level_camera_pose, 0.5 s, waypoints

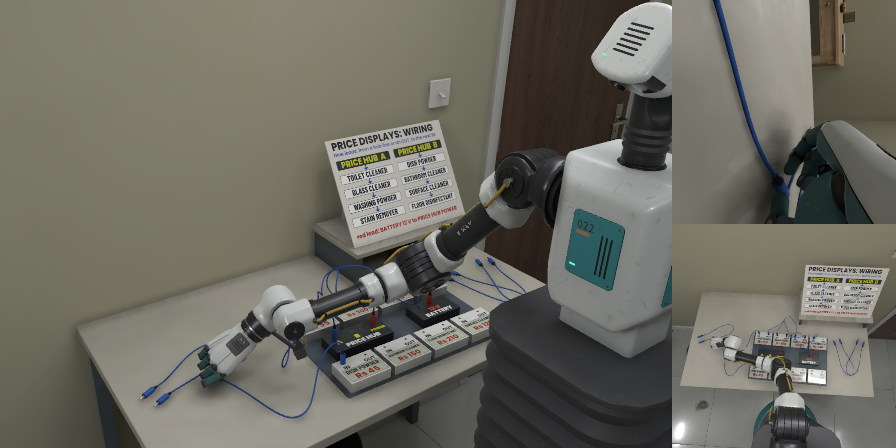R -256 894 1125, -57 76 31, -47 1 -88, 9, tips 18 30 106, 18 65 107, 6 43 74, -10 40 66, -21 38 59. Base. Camera 899, 1 42 91, 100 -2 0
R436724531443576531453501412009t500500500i500500500m500500500r500500500l500500500 B500500500

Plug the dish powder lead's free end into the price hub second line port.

R436725532443576531453500412008t500502501i500498500r500500499
